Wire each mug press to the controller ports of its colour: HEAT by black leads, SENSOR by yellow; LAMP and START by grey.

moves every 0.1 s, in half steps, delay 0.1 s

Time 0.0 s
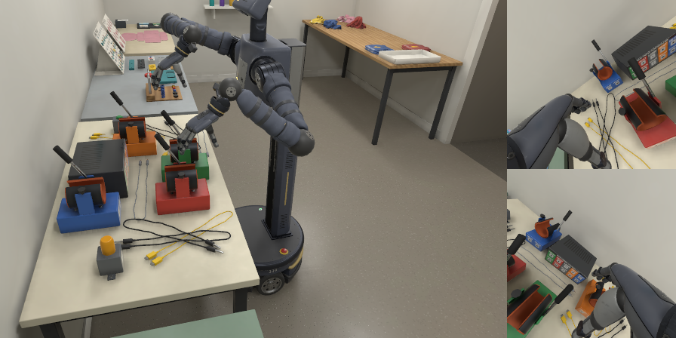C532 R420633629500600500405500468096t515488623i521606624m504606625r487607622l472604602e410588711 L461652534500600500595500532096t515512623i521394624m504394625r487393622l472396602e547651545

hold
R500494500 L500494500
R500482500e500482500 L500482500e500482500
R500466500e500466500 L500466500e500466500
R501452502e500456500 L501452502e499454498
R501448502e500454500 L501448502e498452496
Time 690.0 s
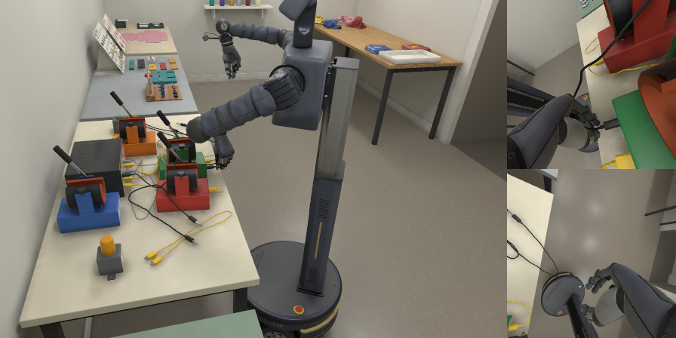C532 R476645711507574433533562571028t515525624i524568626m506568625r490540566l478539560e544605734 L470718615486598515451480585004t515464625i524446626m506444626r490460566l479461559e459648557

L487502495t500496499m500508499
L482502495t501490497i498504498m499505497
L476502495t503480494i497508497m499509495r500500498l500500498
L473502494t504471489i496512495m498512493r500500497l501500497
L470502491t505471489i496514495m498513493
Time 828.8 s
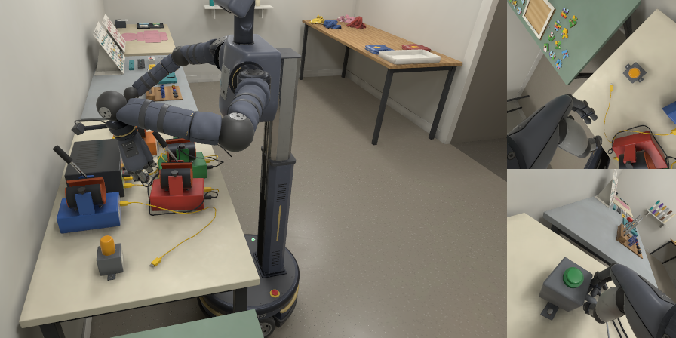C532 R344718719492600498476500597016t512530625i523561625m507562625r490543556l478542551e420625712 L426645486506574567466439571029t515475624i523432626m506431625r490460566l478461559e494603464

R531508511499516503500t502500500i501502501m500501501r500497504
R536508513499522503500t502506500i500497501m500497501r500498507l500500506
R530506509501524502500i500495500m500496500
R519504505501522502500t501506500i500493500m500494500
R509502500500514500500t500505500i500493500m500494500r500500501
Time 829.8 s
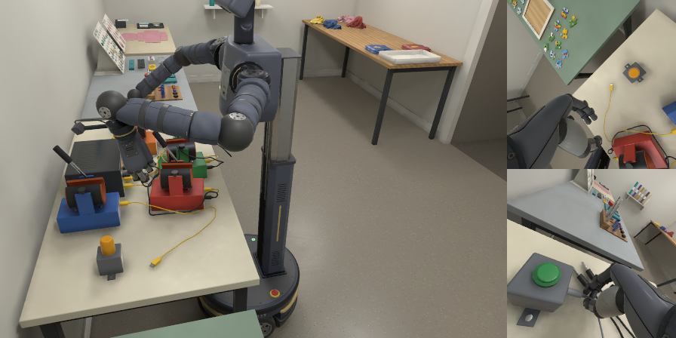C532 R353720722490599500499499600001t515538625i524554626m507555626r490540566l478539560e422626714 L425645486506574567466439571029t515475624i523432626m506431625r490460566l478461559e494603464

R493498499t500508499i499497499m499493499
R488498497t501507498i498495499m499496498
R484498494t502517494i497491497m499492495r500500498l501500498
R482496493t504525490i496486495m499488493r500500497
R478496490t504527489i495485494m499487493l501500497 L499500498
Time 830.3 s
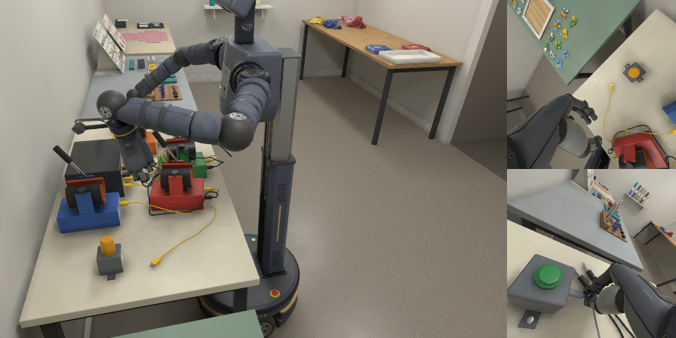C532 R352720722490600501499499600000t513540625i524551626m506552626r490540566l479539559e421626712 L426645486506574567466439571029t515475624i523432626m506431625r490460566l478461559e493603464

R477496486i495486494r500500497
R474496485r500500497l501500497
R471496484i498485494r500500497
R471496484497498503500r500500497l500500498
Rr500500497l500500498
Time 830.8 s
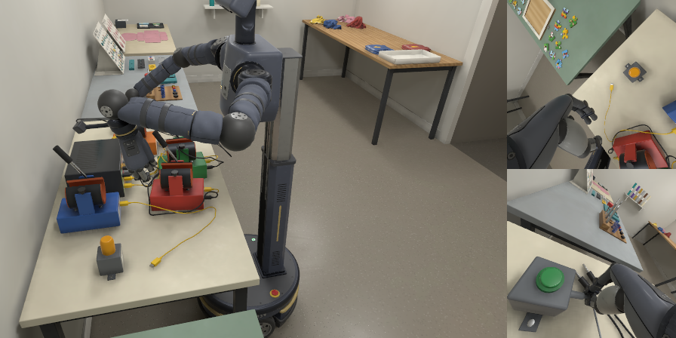C532 R351719722491600502500498600000t513541625i525550626m508550626r490540561l479539555e420627711 L426645486506574567467439571029t515475624i523432626m506431625r490460566l478461559e493603464

R478496484
R480496485t505526489m497488494r500501498l500501498 L494504496
R481498486 L494504496
hold
Ri493488495m500488493r499501499l500501499
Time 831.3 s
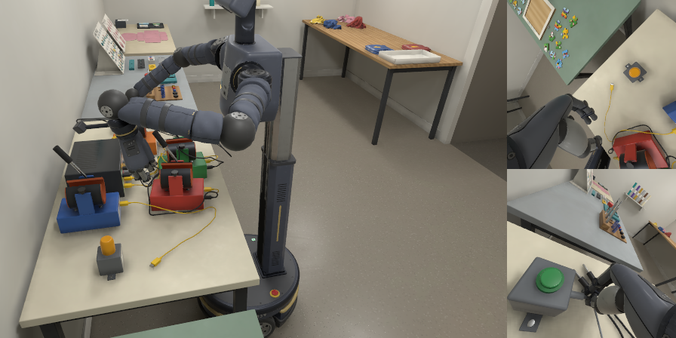C532 R351719722491600501500499600000t511542625i527549625m505550626r491541558l479540552e420627712 L426645486506574567466439571029t515475624i523432626m506431625r490460566l478461559e494603464

R487498490 L494502501
Rl500501499
Rr500501499
R495498493t506518493i498492497m501493495r500500501l500500501
R503498497t505501498i500505500m502505499r500499504l501498503
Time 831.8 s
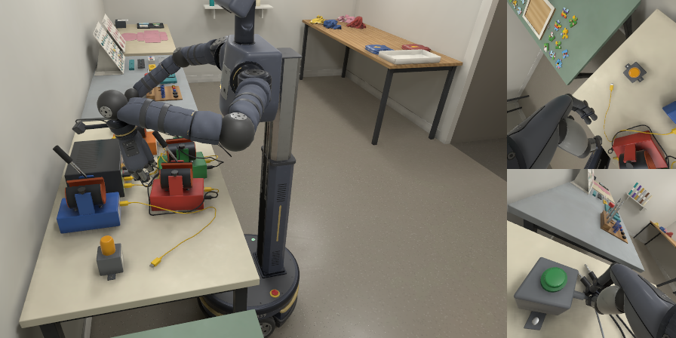C532 R350719722490600501499499600000t511542625i524550625m504550625r490542557l478541551e420627711 L426645486506574567466439571029t515475624i523432626m506431625r490460566l478461559e494603464

R503500497t504488500i500509499m501514500r500499508l501497506
R504498498t503484500i499516499m501516500l501498507
Rt503483501i500517500m501513501r500500504
R503496501t501492500i500509500m501505500r500500502
R501498502t500498500r500500502
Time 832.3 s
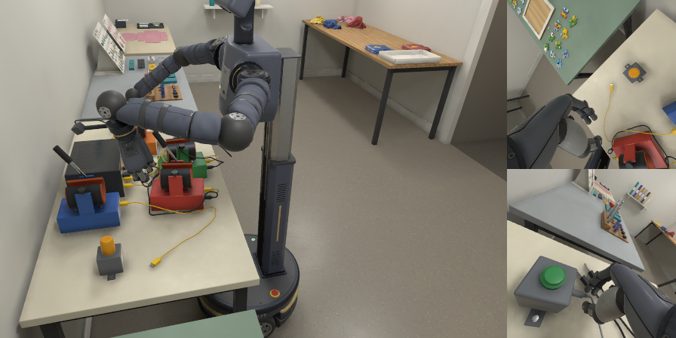C532 R351719721490599500498500600021t515529624i524564625m506566625r490541564l479539559e421626713 L426645486506574567466439571029t515475624i523432626m506431625r490460566l478461559e494603464

Rt500501500m500499500
R500500500t500502500
Rt500501500
hold
hold
R512486488500512500500e496488502
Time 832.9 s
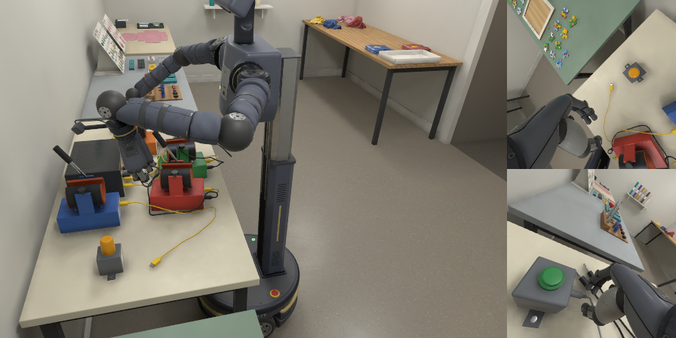C532 R351718721490599500499500600023t515528624i524566625m506566625r490541566l479539559e421626713 L425645486506574567466439571029t515475624i523432626m506431625r490460566l478461559e493603464

R526470475500526500500
R542452462500540500500
R555442450502552499500
R561442445502560499500
R560448443502562499500
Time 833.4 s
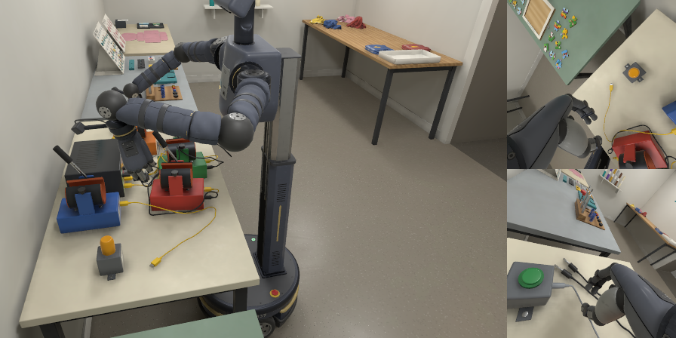C532 R361708712490599504531499595023t515528624i524566625m506566625r490541566l479539559e421622715 L425645486506574567466439571029t515475624i523432626m506431625r490460566l478461559e493604464

R560460441501564497500
R560470441501564497500
R558478442501564497500
R558484442499564498500
R558490442499564498500
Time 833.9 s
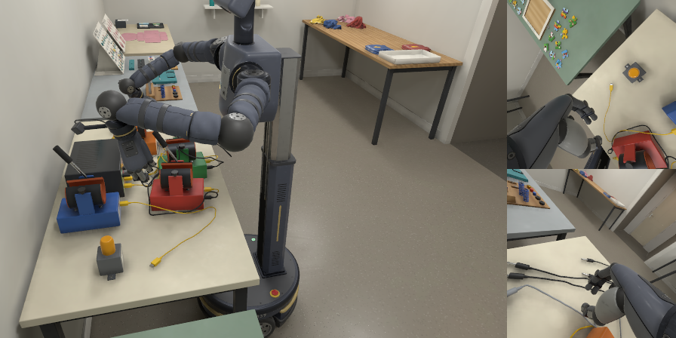C532 R377699697495599510579498562023t515528624i524566625m506566625r490541566l479539559e421621714 L425645486506574567466439571029t515475624i523432626m506431625r490460566l478461559e493604464

R556494443499564498500
R555500441498564496500
R554504439498566496500
R553508436499566498500
R550512435499564498500e513502510
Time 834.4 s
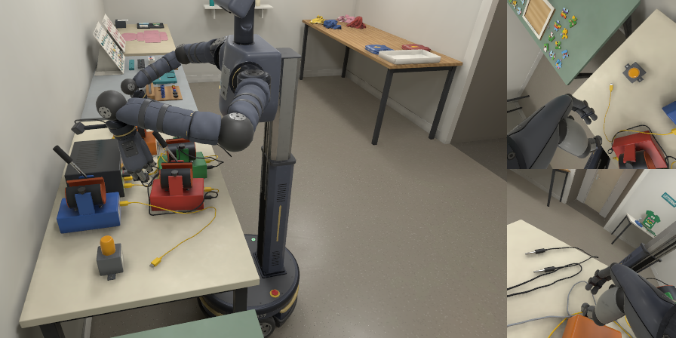C532 R392698682503599511600496507023t515528624i524566625m506566625r490541566l479539559e422623715 L425645486506574567466439571029t515475624i523432626m506431625r490460566l478461559e493604464

R549516433499564498500
R548520429497566499500
R547522427497566499500
R544524426497564499500
R544526424497564499500
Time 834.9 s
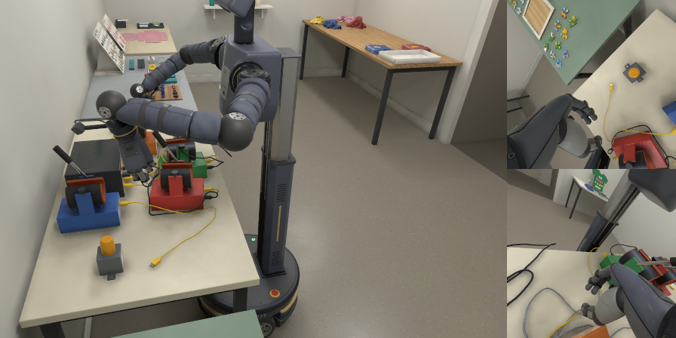C532 R405703663509599508587495451023t515528624i524566625m506566625r490541566l479539559e427625718 L425645486506574567466439571029t515475624i523432626m506431625r490460566l478461559e493603464

R541526423497564499500
R540526426497562499500
R537526434496556500500
R527520451496542500500
R517512469498528501500
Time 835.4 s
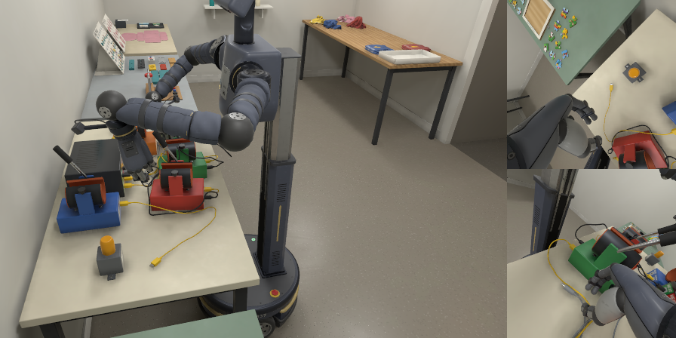C532 R416709644513599500550494413023t515528624i524566625m506566625r490541566l479539559e432627721 L425645486506574567466439571029t515475624i523432626m506431625r490460566l478461559e493603464

R508506483498514501500
hold
hold
R500500500
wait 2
R494514516
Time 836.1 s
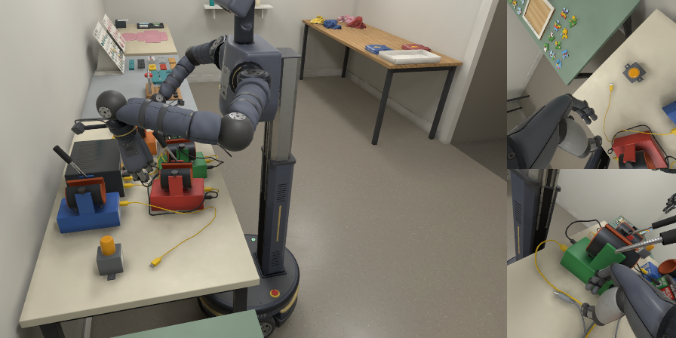C532 R417710641512599498542493409023t515528624i524566625m506566625r490541566l479539559e433627722 L425645486506574567466439571029t515475624i523432626m506431625r490460566l478461559e493603464

R490530533500502500500
R489542535
R490546528
R498540510
R503528492
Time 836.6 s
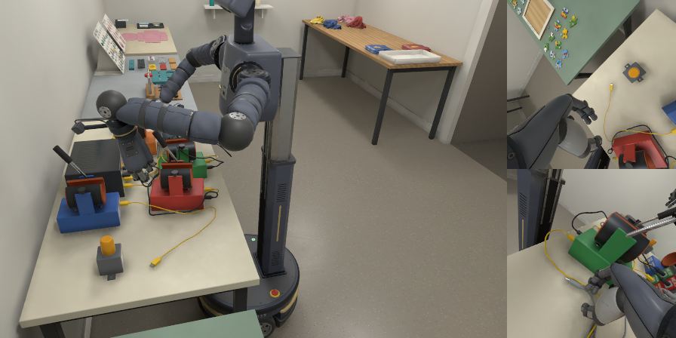C532 R415720648513599498541493409023t515528624i524566625m506566625r490541566l479539559e434629722 L425645486506574567466439571029t515475624i523432626m506431625r490460566l478461559e493603464

R509516481503500501500
R511508476
R514504477
R518506481
R520510491
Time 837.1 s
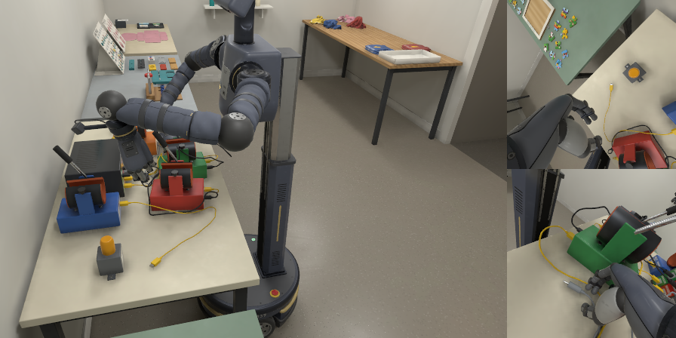C532 R419723642512599499541494409023t515528624i524566625m506566625r490541566l479539559e433633719 L425645486506574567466439571029t515475624i523432626m506431625r490460566l478461559e493603464

R520510500
R520506506
R522506510
R523506512
R521506513499500498500t502503501i500496500m500496500
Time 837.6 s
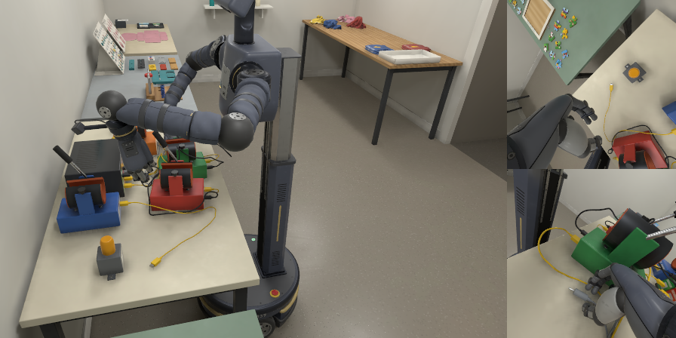C532 R423724643512599499541494409022t513529624i524566625m506566625r490541566l479539559e434633720 L426645486506574567466439571029t515475624i523432626m506431625r490460566l478461559e493603464

R515506509i500495500m500495500
R509508505t502503501i500495500m500495500
Rt502504500i500495500m500495500
Rt502505500i500495500m500495500
Rt502505500i500495500m500495500
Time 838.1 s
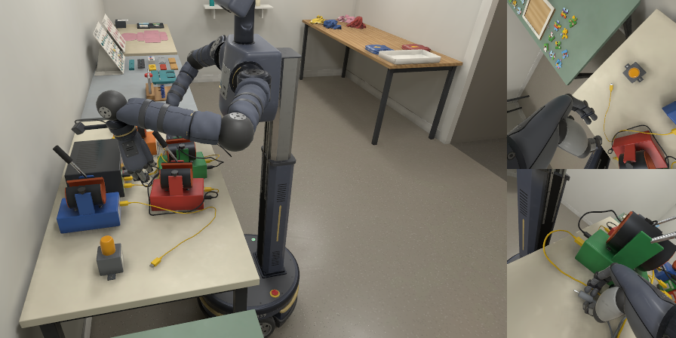C532 R425724644512599499541494409012t513532624i524560626m506559625r490541566l479539559e436632721 L426645486506574567466439571029t515475624i523432626m506431625r490460566l478461559e493603464

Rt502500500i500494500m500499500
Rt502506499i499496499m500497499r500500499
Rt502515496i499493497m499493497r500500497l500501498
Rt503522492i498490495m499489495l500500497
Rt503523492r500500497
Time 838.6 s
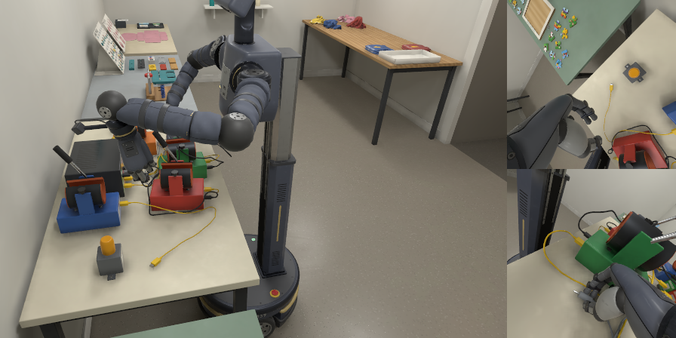C532 R425724644512599499541494409007t514534625i524556625m506557625r490541564l479539558e436632721 L426645486506574567466439571029t515475624i523432626m506431625r490460566l478461559e493603464

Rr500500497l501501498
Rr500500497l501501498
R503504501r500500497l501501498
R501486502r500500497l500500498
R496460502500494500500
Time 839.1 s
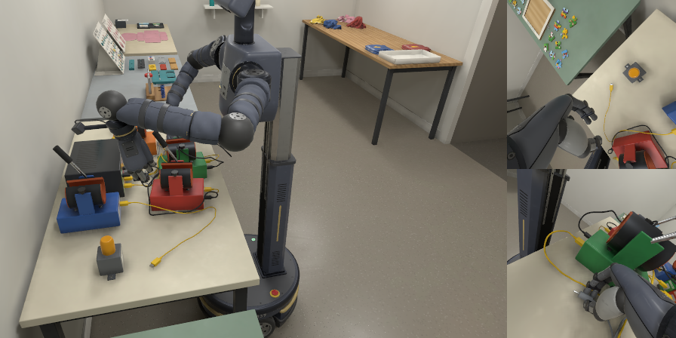C532 R425724644512599499541494409006t513535624i524556625m506557626r490540560l479540555e436632721 L425645486506574567466439571029t515475624i523432626m506431625r490460566l478461559e493603464

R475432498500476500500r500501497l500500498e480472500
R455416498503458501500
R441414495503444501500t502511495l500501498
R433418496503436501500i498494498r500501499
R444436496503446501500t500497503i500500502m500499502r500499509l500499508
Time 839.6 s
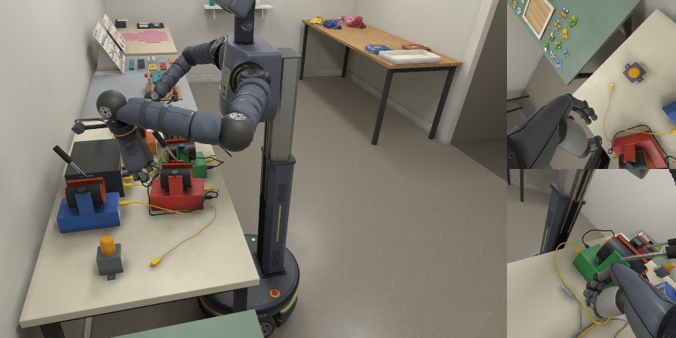C532 R415705644510599504569495427000t515545622i523552623m506552623r490541557l479541552e430627720 L426645486506574567466439571029t515475624i523432626m506431625r490460566l478461559e493604464

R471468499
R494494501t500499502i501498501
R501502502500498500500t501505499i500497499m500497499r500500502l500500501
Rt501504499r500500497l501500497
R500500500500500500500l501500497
